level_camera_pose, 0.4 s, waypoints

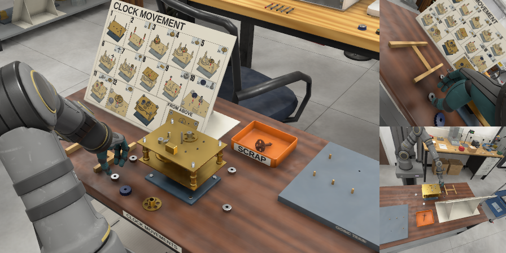R -176 662 795, 0 100 -1, 49 0 87, 24, tips 13 21 104, 20 58 105, 6 58 105. Base. Camera 702, 0 57 82, 100 1 0
R456666449500600499549500587024t500500500i500500500m500500500 B500500500

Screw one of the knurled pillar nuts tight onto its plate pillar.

R456672448500600499549500587024i499500500
